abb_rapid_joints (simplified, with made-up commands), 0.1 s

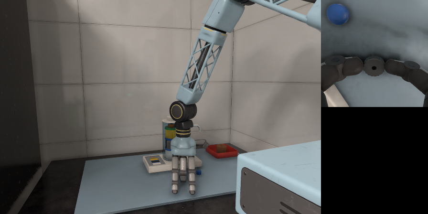R joints 7 53 13 106 -26 25 -128, 696 41 15, 0 0 -100, -90 44 0, 30, tips 0 -28 158, 30 125 157, 0 25 160, -30 124 157. Torso joints 605. Camera -33 414 415, 93 -35 -13, -36 -93 -1
MoveAbsJ [6.8,52.7,13.5,105.5,-26.5,24.8,-128.0], v10, fine, tool0;
g_MoveTo 29.8;
Set_thumb [0.0,-28.5,158.0];
Set_index [30.3,124.7,156.8];
Set_middle [0.0,24.7,160.0];
Set_ring [-30.3,124.3,157.1];
Set_torso [604.7];

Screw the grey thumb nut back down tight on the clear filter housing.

g_MoveTo 24.5;
Set_thumb [0.0,-28.1,157.0];
Set_index [30.3,117.9,162.6];
Set_middle [0.0,20.1,158.3];
Set_ring [-30.3,117.5,162.9];
